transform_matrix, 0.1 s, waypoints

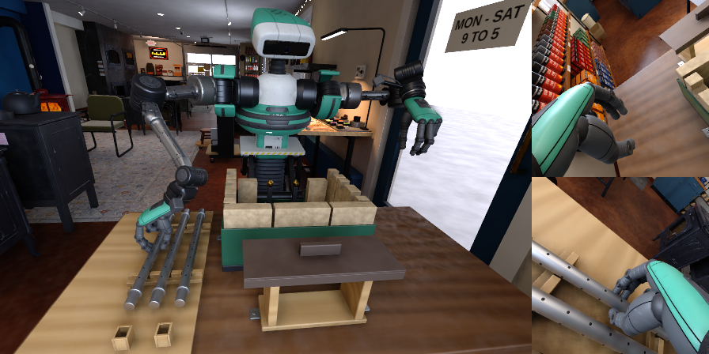R 509 -372 19, 1 0 -100, 1 -100 0, 19, tips 15 31 123, 24 65 125, 6 66 125, -10 40 65, -21 39 59. L 456 325 286, 0 -1 -100, -100 -4 0, 38, tips 15 -20 124, 24 -73 125, 7 -73 125, -10 -40 66, -22 -39 60. Base. Camera 1072 -157 455, -92 12 -38, 11 99 4
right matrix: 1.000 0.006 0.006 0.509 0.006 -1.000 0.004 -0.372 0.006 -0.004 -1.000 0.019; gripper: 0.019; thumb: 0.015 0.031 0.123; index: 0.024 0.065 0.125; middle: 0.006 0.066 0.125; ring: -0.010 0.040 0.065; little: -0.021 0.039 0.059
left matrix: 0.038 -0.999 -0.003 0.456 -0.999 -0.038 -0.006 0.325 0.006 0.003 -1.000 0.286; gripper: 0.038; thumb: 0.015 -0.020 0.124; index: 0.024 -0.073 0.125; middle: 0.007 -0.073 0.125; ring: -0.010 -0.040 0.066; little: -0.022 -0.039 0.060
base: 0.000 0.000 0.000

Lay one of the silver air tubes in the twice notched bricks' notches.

right gripper: 0.002; thumb: 0.016 0.044 0.119; index: 0.023 0.059 0.123; middle: 0.006 0.060 0.123; ring: -0.010 0.040 0.062; little: -0.021 0.039 0.057
left matrix: 0.031 -1.000 -0.001 0.456 -1.000 -0.031 -0.001 0.325 0.001 0.001 -1.000 0.286; little: -0.021 -0.039 0.060
base: 0.000 0.000 -0.001
